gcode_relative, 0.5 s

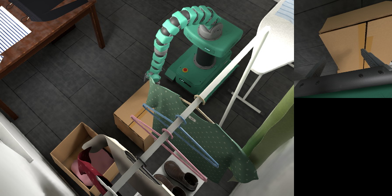R 556 -133 366, 33 -4 -94, 2 100 -4, 108. Camera 1385 691 2321, -33 -34 -88, -68 73 -3

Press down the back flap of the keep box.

G91 G1 X18.0 Y-0.2 Z50.0 A1.6 B0.9 C0.5 S109.8
